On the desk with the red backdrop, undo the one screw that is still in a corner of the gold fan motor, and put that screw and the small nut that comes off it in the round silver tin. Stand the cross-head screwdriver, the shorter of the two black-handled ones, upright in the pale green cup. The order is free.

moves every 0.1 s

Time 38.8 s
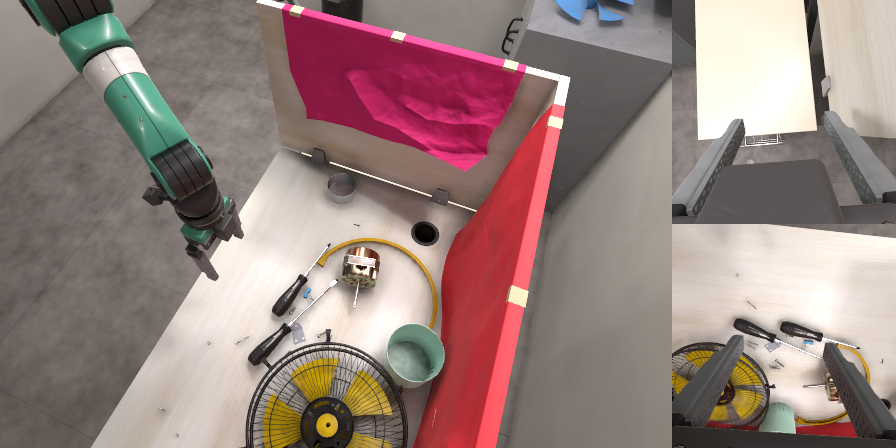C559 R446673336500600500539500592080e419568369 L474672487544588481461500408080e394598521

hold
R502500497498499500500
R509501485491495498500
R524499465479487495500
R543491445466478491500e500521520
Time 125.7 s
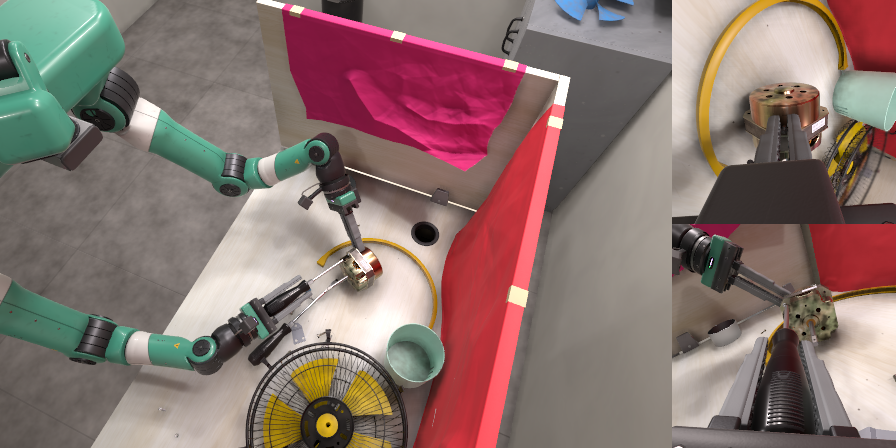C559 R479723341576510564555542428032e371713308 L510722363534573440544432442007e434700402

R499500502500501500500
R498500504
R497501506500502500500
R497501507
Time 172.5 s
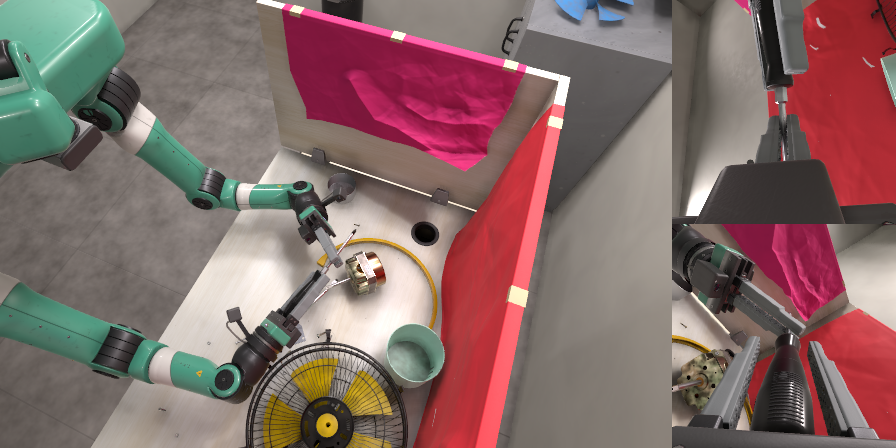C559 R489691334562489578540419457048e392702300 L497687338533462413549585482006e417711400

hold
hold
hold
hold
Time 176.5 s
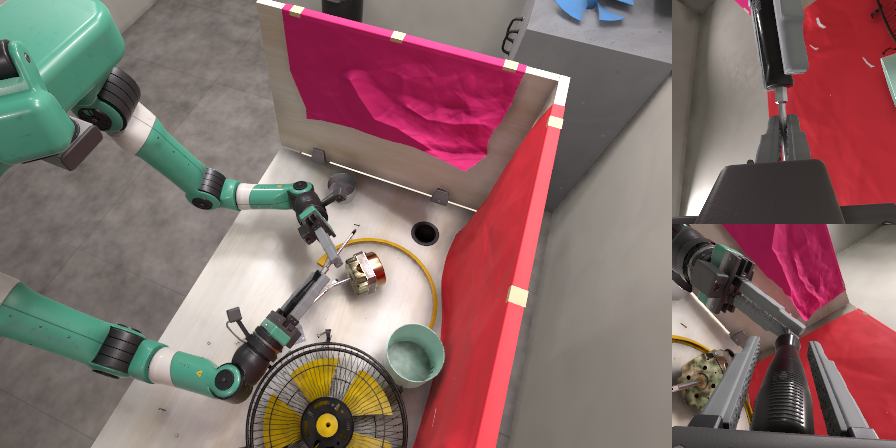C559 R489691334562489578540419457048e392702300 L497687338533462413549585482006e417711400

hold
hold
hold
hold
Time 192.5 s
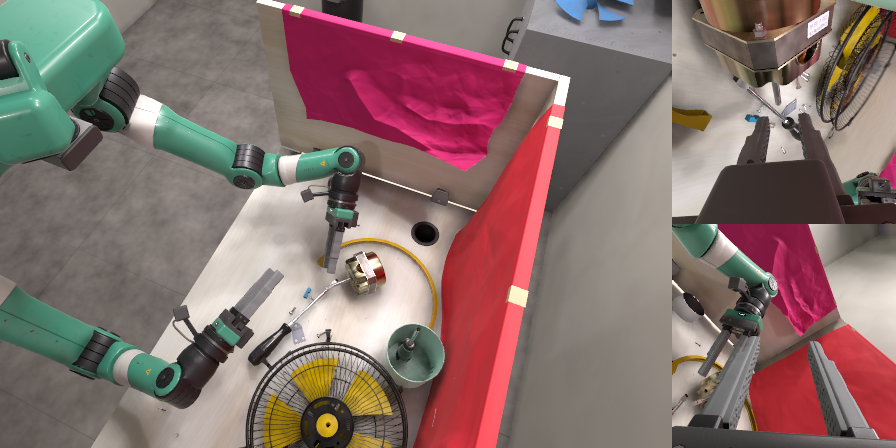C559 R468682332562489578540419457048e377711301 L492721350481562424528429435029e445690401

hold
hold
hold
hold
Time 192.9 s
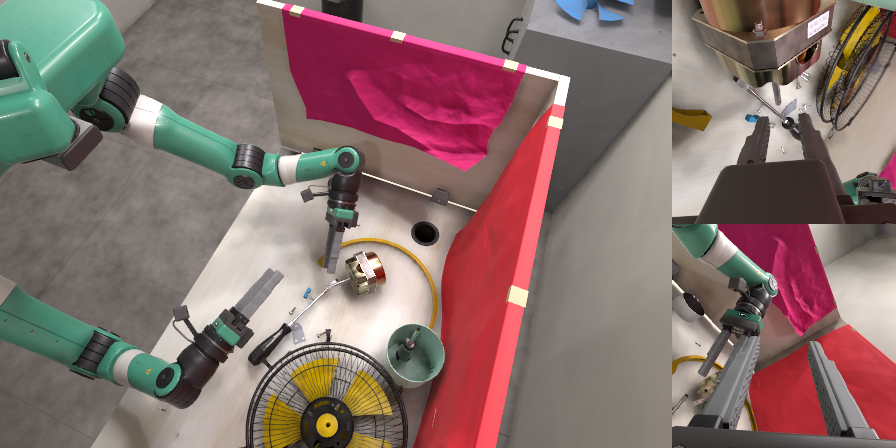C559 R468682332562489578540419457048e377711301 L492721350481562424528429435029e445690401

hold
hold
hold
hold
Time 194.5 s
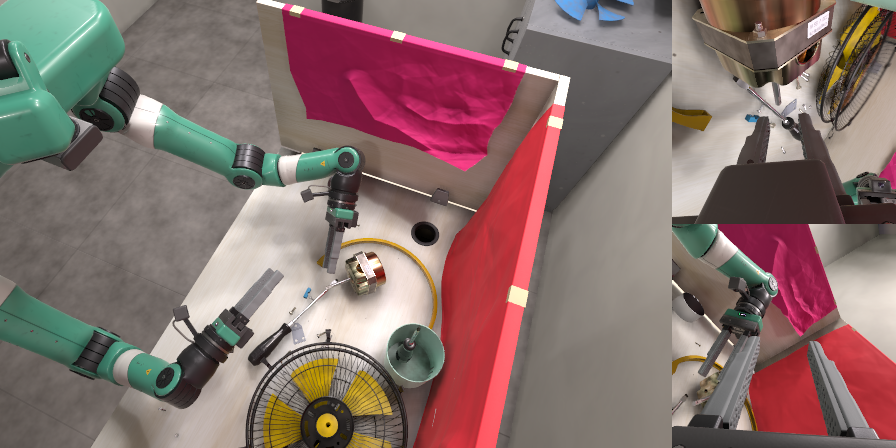C559 R468682332562489578540419457048e377711301 L492721350481562424528429435029e445690401

hold
hold
hold
hold
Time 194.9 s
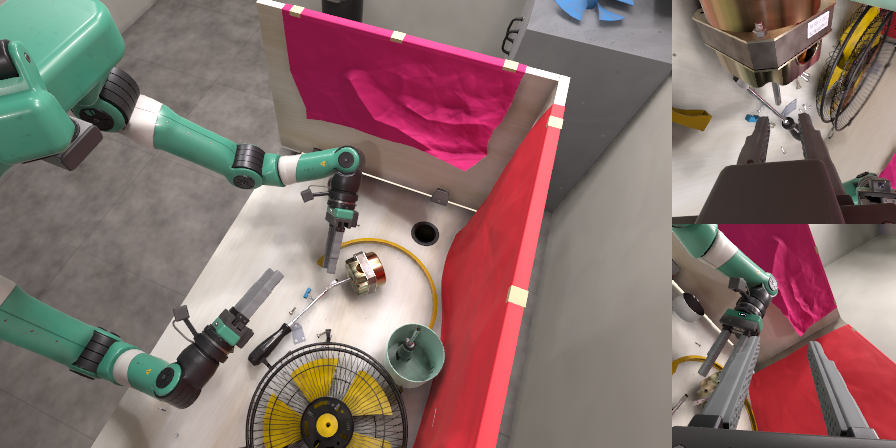C559 R468682332562489578540419457048e377711301 L492721350481562424528429435029e445690401

hold
hold
hold
hold
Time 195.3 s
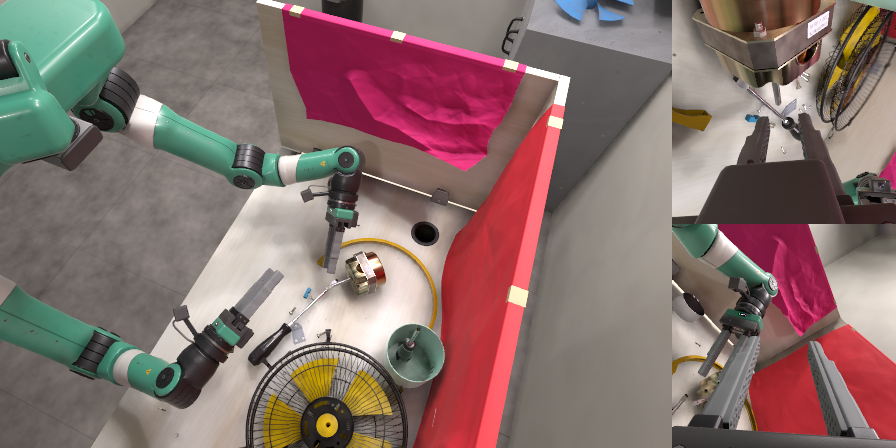C559 R468682332562489578540419457048e377711301 L492721350481562424528429435029e445690401

hold
hold
hold
hold
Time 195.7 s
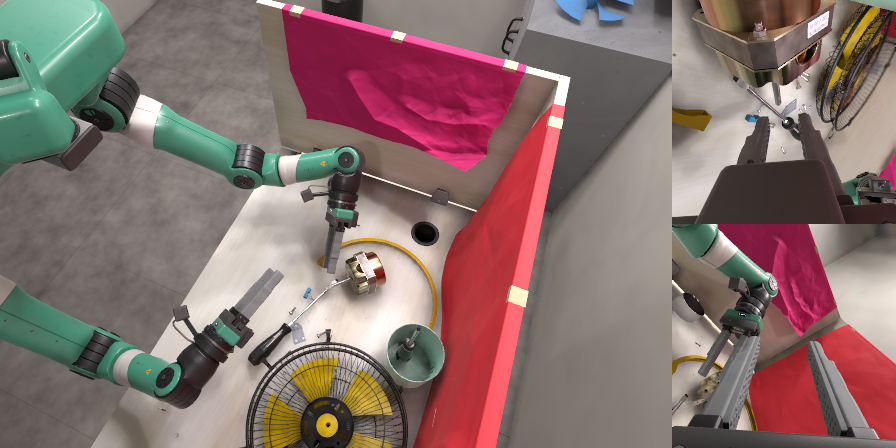C559 R468682332562489578540419457048e377711301 L492721350481562424528429435029e445690401

hold
hold
hold
hold
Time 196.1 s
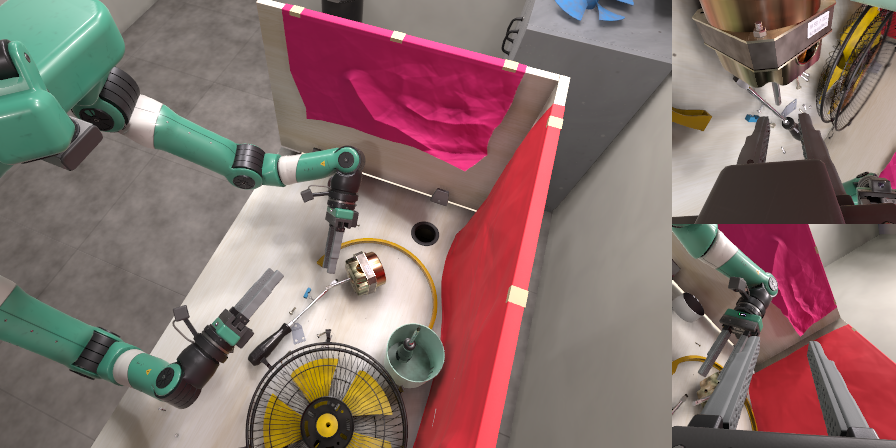C559 R468682332562489578540419457048e377711301 L492721350481562424528429435029e445690401

hold
hold
hold
hold
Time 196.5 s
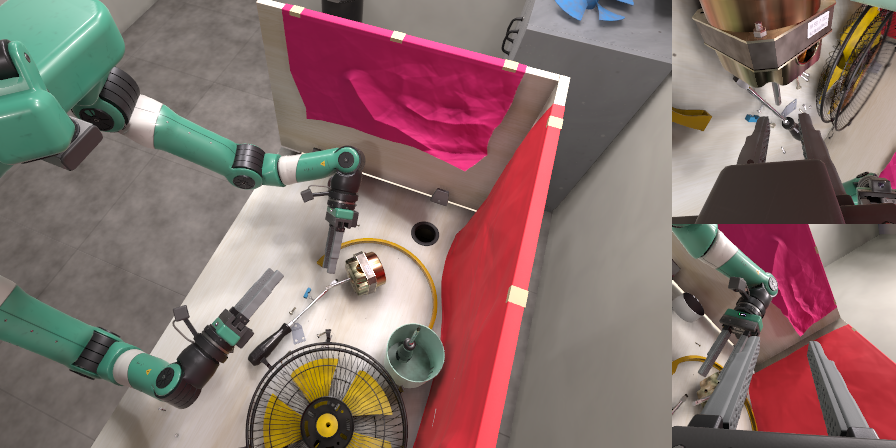C559 R468682332562489578540419457048e377711301 L492721350481562424528429435029e445690401

hold
L501503498
L502506496
L505513492
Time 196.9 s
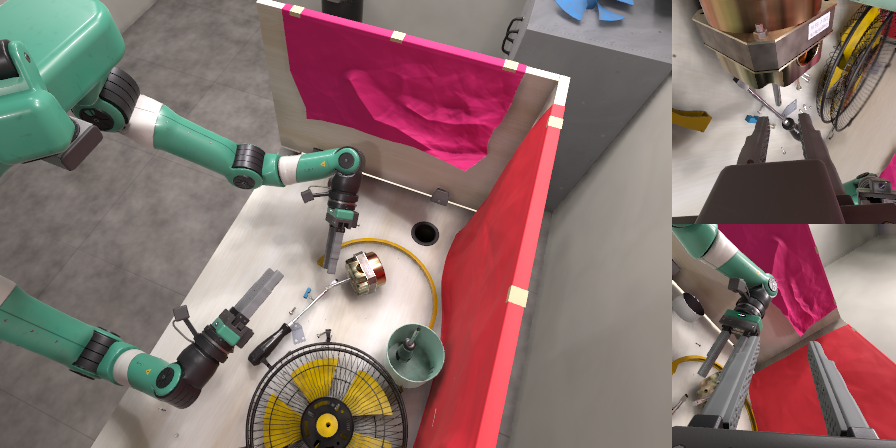C559 R468682332562489578540419457048e377711301 L492722349481562424528429435029e445690400

L507519488
L509523484
L510524483
L508521486
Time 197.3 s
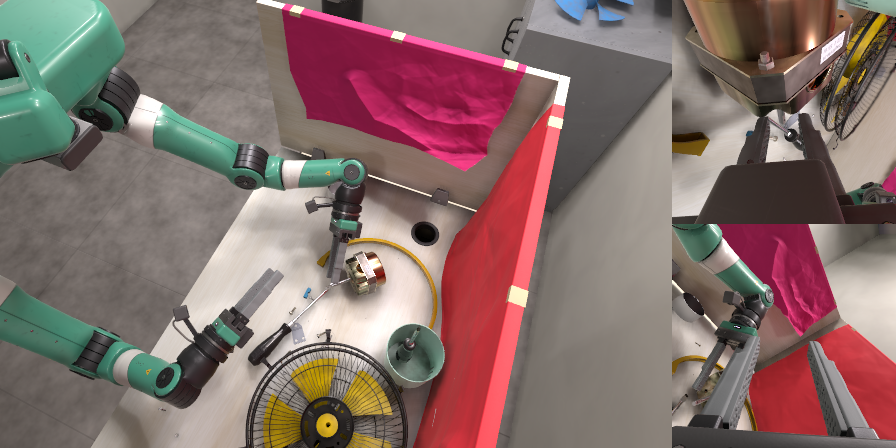C559 R468682332562489578540419457048e377711301 L494728345481562424528429435029e447687398

L506516490501500499472
L503511494
hold
hold
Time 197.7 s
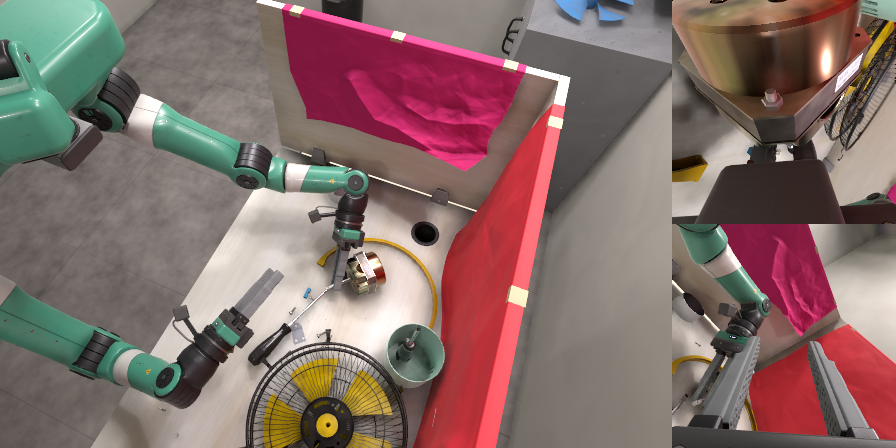C559 R468682332562489578540419457048e377711301 L495732342481563424527429435008e449685397

hold
hold
hold
hold
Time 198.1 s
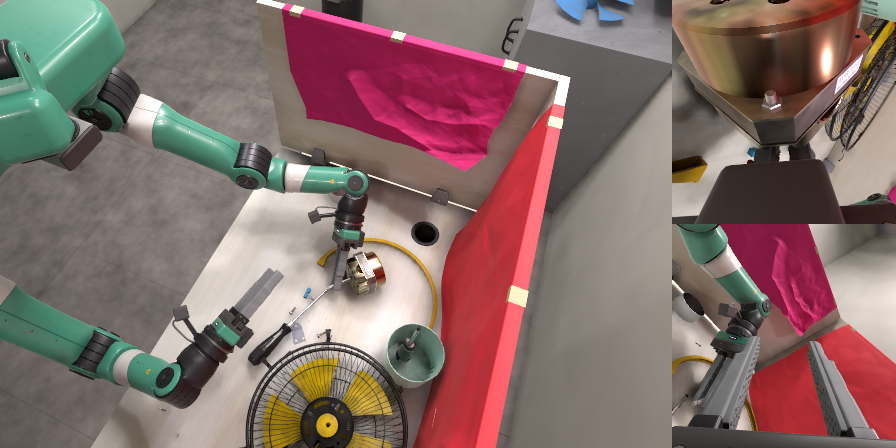C559 R468682332562489578540419457048e377711301 L495732342481563424527429435008e449685397

L500501499500498501500
L501501496500495501500
L502501493500490501500
L505501488500482500500
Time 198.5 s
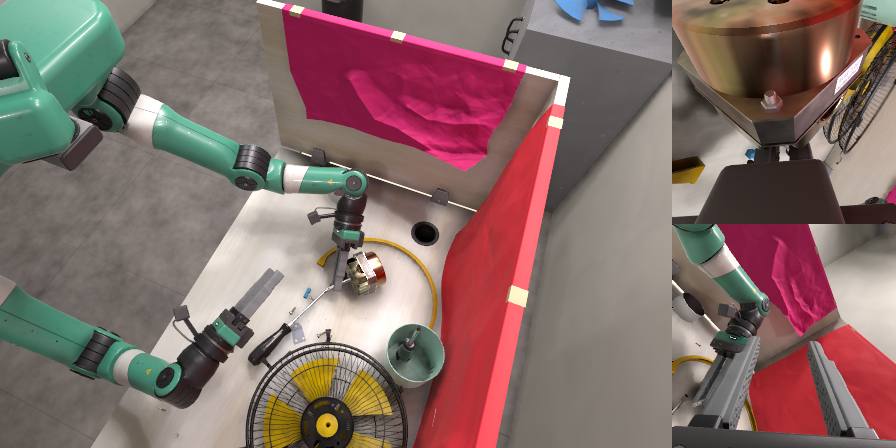C559 R468682332562489578540419457048e377711301 L496732342484563424530430436008e447687397

L508501484500475500500
L513501483499470500500
L516500485499468501500
L518500491498472501500
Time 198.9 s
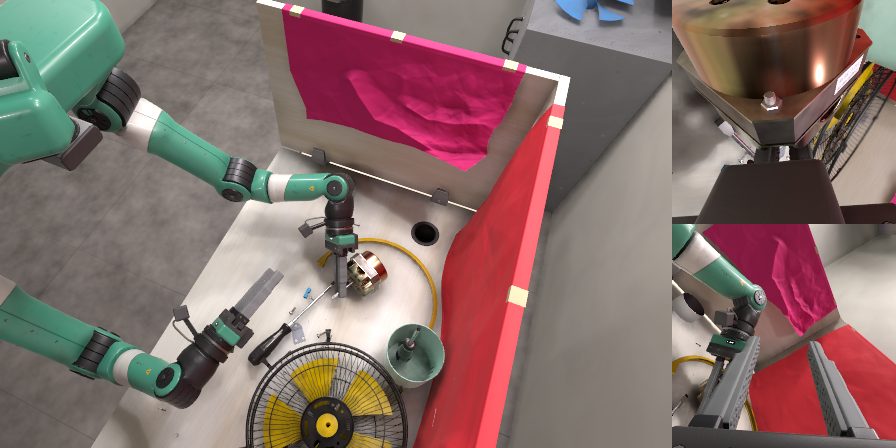C559 R468682332562489578540419457048e377711301 L499732337505563423545430445008e438697396

L518500497499478501500
L515500502499485500500
L512501505
hold
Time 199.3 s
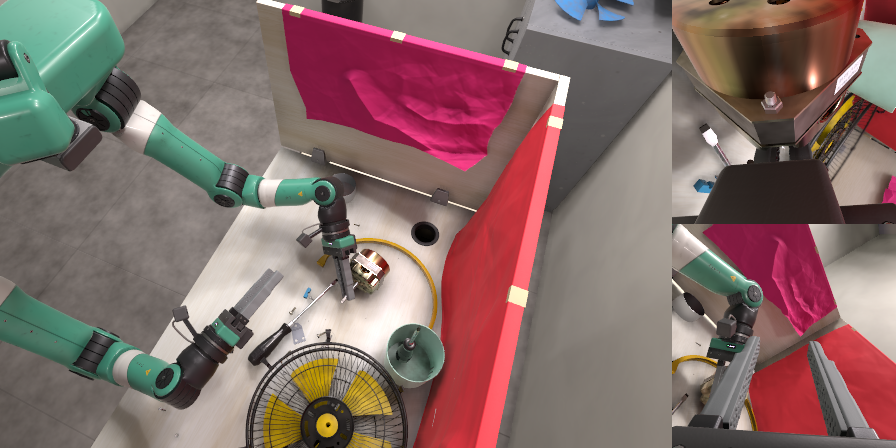C559 R468682331562489578540419457048e377711301 L504732336519562424555429456008e434701395

L504501505500498500512
hold
hold
hold
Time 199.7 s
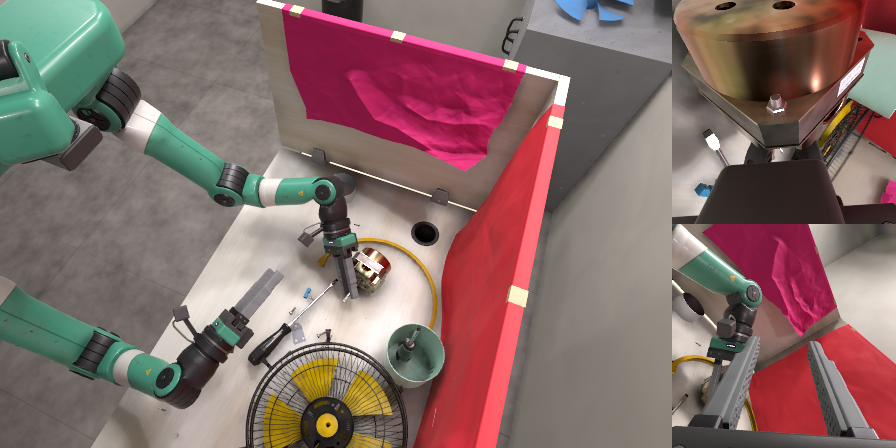C559 R468682332562489578540419457048e377711301 L505732338521562424556429457020e434701395

R501500500500500501460
R505504501500501502460
R512510504500502504460 L500499500
R524523510499504508500 L497496502
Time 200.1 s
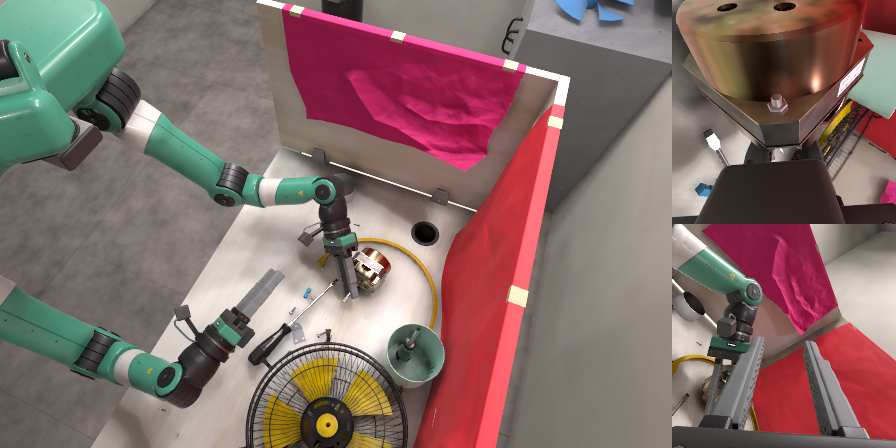C559 R469682332562490577541420457032e377710301 L505732338521562425556429457020e434701395

R536535516498507512474 L493490505
R544547522497509515500 L486479511
R546556528496510517500 L481469519501499500496
R544562532494510517500 L483462536504496498500
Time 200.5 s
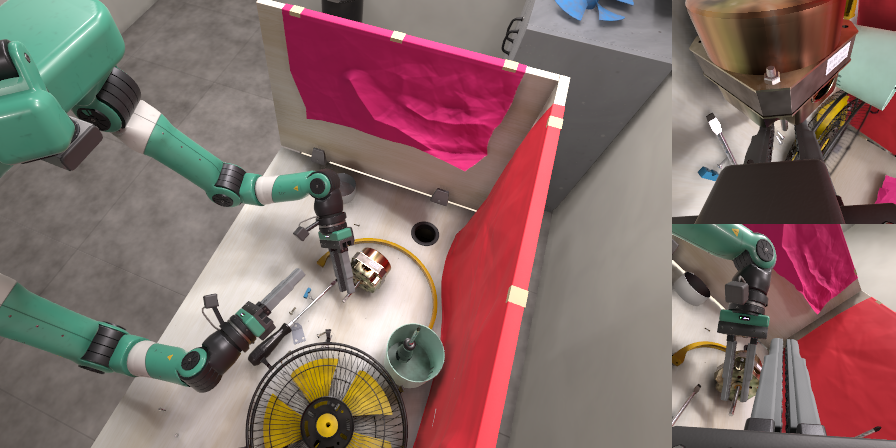C559 R480694337568500573548424455003e381709304 L502727340521562425556429457017e431702397

R540565535492510517500 L490462552508492495500
R536559536491508513500 L507470563514485490500
R532550535492506510500 L523481565518479487500
R529537531 L530495552517479487500
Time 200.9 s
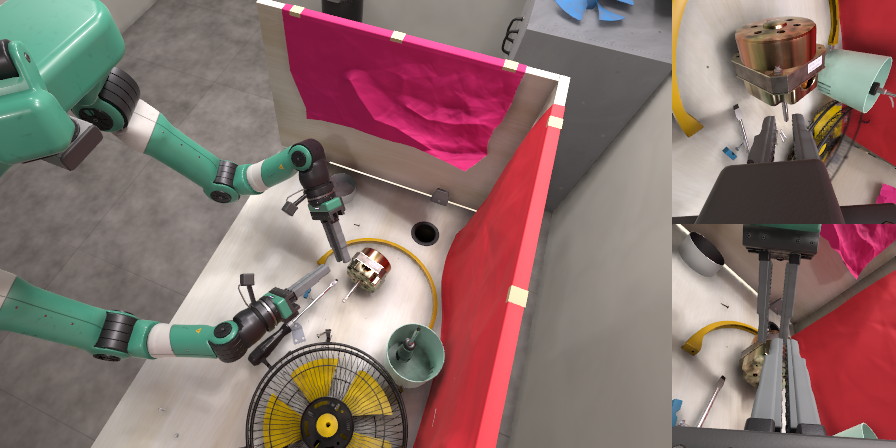C559 R491710347573514567554429456003e386706309 L501718354532567433556429456016e429705401

R527526527 L529504535513482490500
R521517521 L520507519
R516511515499501501500 L511505509504494496500
hold
